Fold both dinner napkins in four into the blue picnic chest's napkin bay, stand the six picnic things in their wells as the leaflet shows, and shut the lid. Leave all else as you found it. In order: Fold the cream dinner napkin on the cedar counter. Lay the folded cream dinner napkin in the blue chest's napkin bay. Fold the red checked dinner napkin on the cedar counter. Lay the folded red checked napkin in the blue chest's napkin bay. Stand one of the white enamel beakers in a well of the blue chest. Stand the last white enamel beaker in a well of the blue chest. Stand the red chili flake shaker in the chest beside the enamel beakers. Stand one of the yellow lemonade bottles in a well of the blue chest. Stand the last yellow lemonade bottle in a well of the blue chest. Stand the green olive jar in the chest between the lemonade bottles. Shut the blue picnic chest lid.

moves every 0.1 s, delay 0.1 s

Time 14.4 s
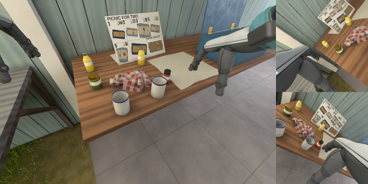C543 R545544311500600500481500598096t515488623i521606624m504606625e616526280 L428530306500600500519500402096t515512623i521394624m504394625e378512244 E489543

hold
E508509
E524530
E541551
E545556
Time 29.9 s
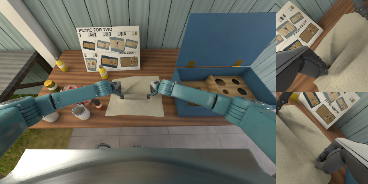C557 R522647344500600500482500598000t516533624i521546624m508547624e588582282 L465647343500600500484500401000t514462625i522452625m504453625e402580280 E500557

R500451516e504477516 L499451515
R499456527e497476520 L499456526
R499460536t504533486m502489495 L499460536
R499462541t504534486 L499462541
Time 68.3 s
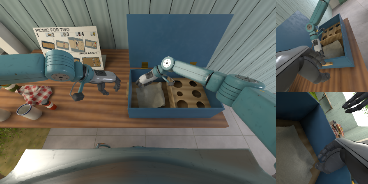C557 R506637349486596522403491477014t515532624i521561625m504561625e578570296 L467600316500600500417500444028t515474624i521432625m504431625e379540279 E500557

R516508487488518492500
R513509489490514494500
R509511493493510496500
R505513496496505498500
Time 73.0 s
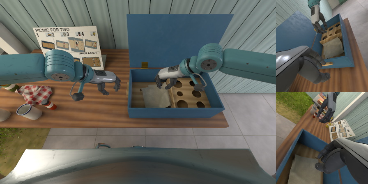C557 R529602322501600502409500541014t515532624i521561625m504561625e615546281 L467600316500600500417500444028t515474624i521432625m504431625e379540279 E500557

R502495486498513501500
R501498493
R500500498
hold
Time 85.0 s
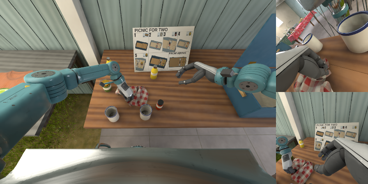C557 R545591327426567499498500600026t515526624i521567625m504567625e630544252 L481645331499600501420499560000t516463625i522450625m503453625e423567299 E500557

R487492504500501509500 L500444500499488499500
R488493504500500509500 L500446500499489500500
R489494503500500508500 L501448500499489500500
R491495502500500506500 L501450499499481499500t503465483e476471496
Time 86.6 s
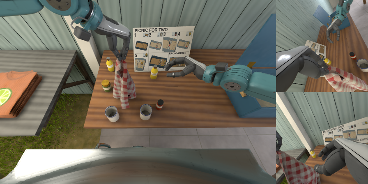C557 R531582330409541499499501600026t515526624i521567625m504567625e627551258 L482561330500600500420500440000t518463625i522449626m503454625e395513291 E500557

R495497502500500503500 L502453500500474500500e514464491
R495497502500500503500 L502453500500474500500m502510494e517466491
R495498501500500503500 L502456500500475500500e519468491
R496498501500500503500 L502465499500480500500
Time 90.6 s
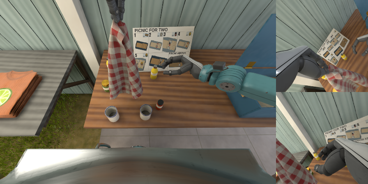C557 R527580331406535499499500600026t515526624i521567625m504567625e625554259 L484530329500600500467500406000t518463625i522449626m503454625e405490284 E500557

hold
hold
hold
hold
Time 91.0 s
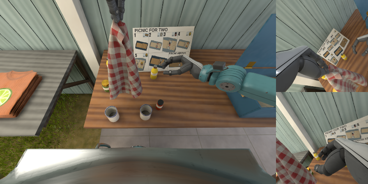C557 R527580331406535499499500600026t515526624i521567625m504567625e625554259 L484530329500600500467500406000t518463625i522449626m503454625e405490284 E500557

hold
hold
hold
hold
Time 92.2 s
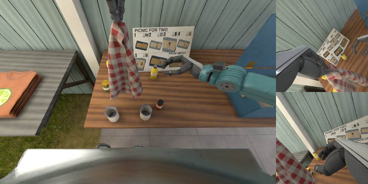C557 R527580331406535499499500600026t515526624i521567625m504567625e625554259 L484530329500600500467500406000t518463625i522449626m503454625e405490284 E500557

hold
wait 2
B500499500
B500493500
B500483500
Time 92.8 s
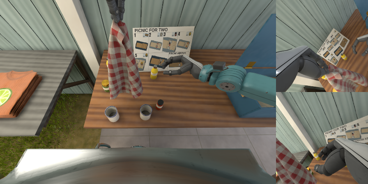C557 R527580331406535499499500600026t515526624i521567625m504567625e625554259 L484530329500600500467500406000t518463625i522449626m503454625e406490284 E500557

B499472501
B499462501
B499454501
B499447501
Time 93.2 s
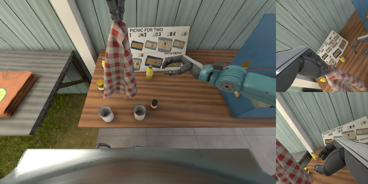C557 R527580331406535499499500600026t515526624i521567625m504567625e626554259 L484530329501600500467500406000t518463625i522449626m503454625e406490285 E500557

B499441501
B499436501
B499434502
B499433502
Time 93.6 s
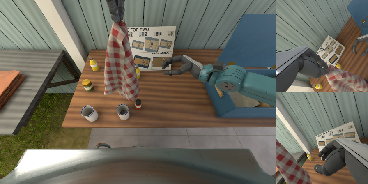C557 R527580331406535499499500600026t515526624i521567625m504567625e626554259 L484530329500600500467500406000t518463625i522449626m503454625e406490284 E500557

B499435502
B499437501
B499442501
B500448501
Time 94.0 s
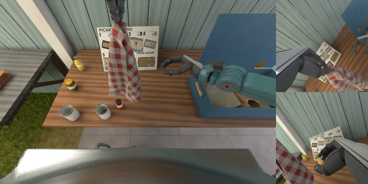C557 R527580331406535499499500600026t515526624i521567625m504567625e625554259 L484530329500600500467500406000t518463625i522449626m503454625e405490284 E500557

B500455501
B499463501
B499473501
B500483500
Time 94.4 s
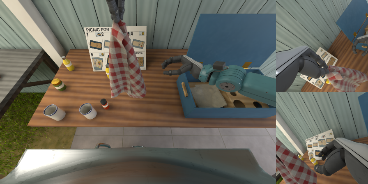C557 R527580331406535499499500600026t515526624i521567625m504567625e625554259 L484530329500600500467500406000t518463625i522449626m503454625e405490284 E500557

hold
hold
hold
hold
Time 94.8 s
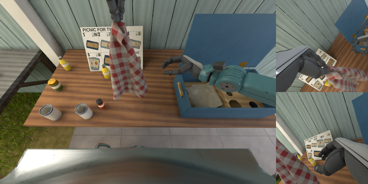C557 R527580331406535499499500600026t515526624i521567625m504567625e625554259 L484530329500600500467500406000t518463625i522449626m503454625e405490284 E500557

hold
hold
hold
hold
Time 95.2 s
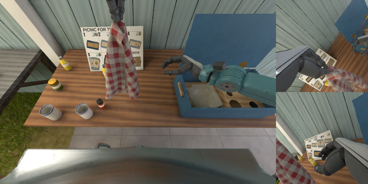C557 R527580331406535499499500600026t515526624i521567625m504567625e625554259 L484530329500600500467500406000t518463625i522449626m503454625e405490284 E500557

hold
hold
hold
hold
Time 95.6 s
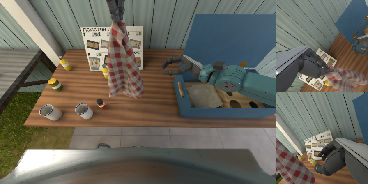C557 R527580331406535499499500600026t515526624i521567625m504567625e625554259 L484530329500600500467500406000t518463625i522449626m503454625e405490284 E500557

hold
hold
hold
hold
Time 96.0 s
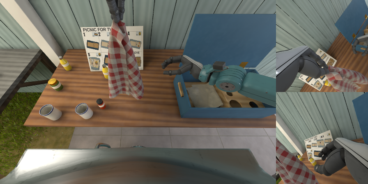C557 R527580331406535499499500600026t515526624i521567625m504567625e625554259 L484530329500600500467500406000t518463625i522449626m503454625e405490284 E500557

hold
hold
hold
hold
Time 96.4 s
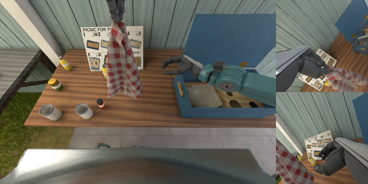C557 R527580331406535499499500600026t515526624i521567625m504567625e625554259 L484530329500600500467500406000t518463625i522449626m503454625e405490284 E500557

hold
hold
hold
hold
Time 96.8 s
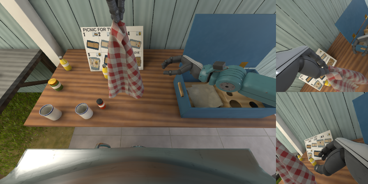C557 R527580331406535499499500600026t515526624i521567625m504567625e625554259 L484530329500600500467500406000t518463625i522449626m503454625e405490284 E500557

hold
hold
hold
hold
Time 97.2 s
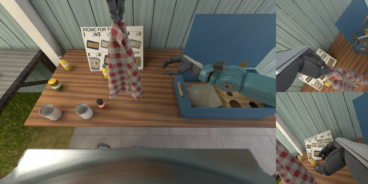C557 R527580331406535499499500600026t515526624i521567625m504567625e625554259 L484530329500600500467500406000t518463625i522449626m503454625e405490284 E500557

hold
hold
hold
hold
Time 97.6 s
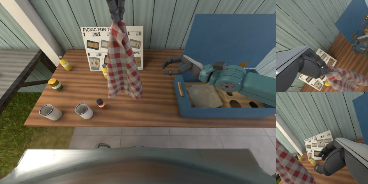C557 R527580331406535499499500600026t515526624i521567625m504567625e625554259 L484530329500600500467500406000t518463625i522449626m503454625e405490284 E500557

hold
hold
hold
hold
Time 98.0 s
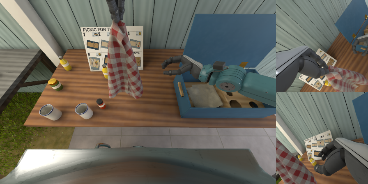C557 R527580331406535499499500600026t515526624i521567625m504567625e625554259 L484530329500600500467500406000t518463625i522449626m503454625e405490284 E500557

hold
hold
hold
hold
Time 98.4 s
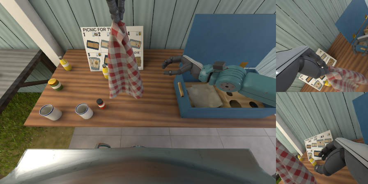C557 R527580331406535499499500600026t515526624i521567625m504567625e625554259 L484530329500600500467500406000t518463625i522449626m503454625e405490284 E500557

hold
hold
hold
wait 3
R499501500t500501500i500498500m500498500 L500500500500504500500
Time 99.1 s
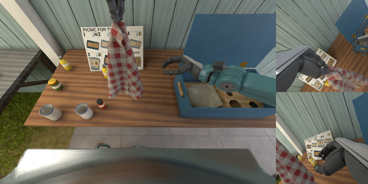C557 R527580331406535499499500600026t515526624i521567625m504567625e625554259 L484530329500600500467500406000t518463625i522449626m503454625e405490284 E500557

R499503500t501502500m500499500 L499500499500509500500
R497506501t501509498i500494498m500497499 L498500498500516500500
R496508501t501501500i500498500m500499500 L498500497500522500500
R496509501t501506499i500495499m500497499 L499500498500525500500
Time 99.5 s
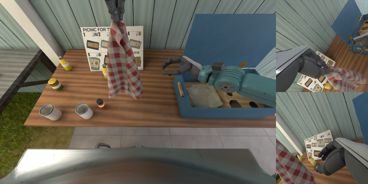C557 R526582331406535499499500600022t515529624i521565625m504566625e625556260 L483530329500600500455500411000t518463625i522449626m503454625e403493285 E500557

R497509502t500497501i500502501m500501500 L499500498500526500500
R496510501 L499500497500526500500
R496509501 L498500497500526500500e494513504
R496509501 L498500497500526500500
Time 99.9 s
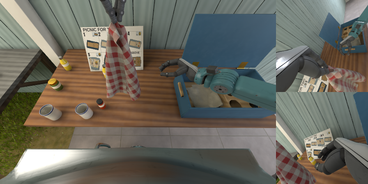C557 R525586332406535499499500600019t516530624i521564625m504565625e623559260 L483530328500600500426500433000t518462625i522449626m503455624e399500287 E500557

R495509501i500501500 L498500497500526500500
R495509501500497500500 L498501498500526500500
R495509502500495500500 L499500498500525500500
R496507503500494500500 L499500498500522500500
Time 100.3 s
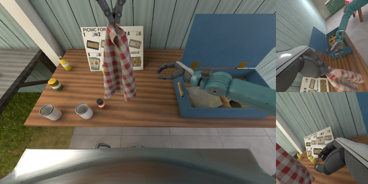C557 R523590332406535497497500600022t515529624i521565625m504566625e622561262 L482530327501600500406501466000t518462625i522448626m504457623e398506290 E500557

R497506502500493500500 L499500498500519501500
R499505502500493500500 L499500498500517501500
R499507502500492500500 L499500498500519500500e509504507
R497509502500490500500 L499500497500523500500
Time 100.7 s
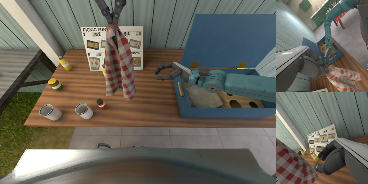C557 R521592333407534488488500599022t515529624i521565625m504566625e620549273 L482530326500600500400500494000t518461625i522448626m504458623e401510294 E500557

R496510503500488499500 L499500497500525500500
R495511502499488499500 L499501497500526500500
R496510502499488500500e482494520 L498501497500526501500
R496509502500489500500e484500516 L498500497500525501500
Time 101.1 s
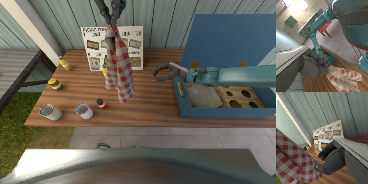C557 R520596333410534474472500596022t515529624i521565625m504566625e613540283 L481530325501600500404500529000t518461625i522448626m504458623e407512298 E500557

R497507502500491500500e488502511 L499500498500520500500
R497505501500494500500e492503507 L500500499500514500500
R498502501500496500500e496502503 L499500499500507500500
R499501500e498501502
